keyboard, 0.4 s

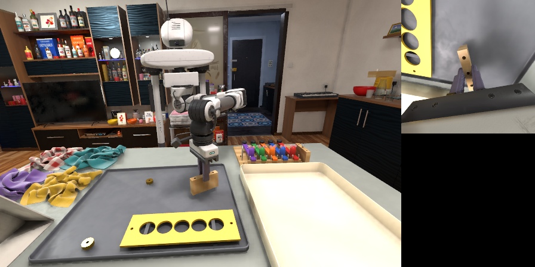R -2 334 531, 0 100 0, -47 0 88, 17. Base. Camera 411, -1 33 95, 100 4 0

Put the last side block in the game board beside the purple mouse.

> d20 r68 w23 q6 x17
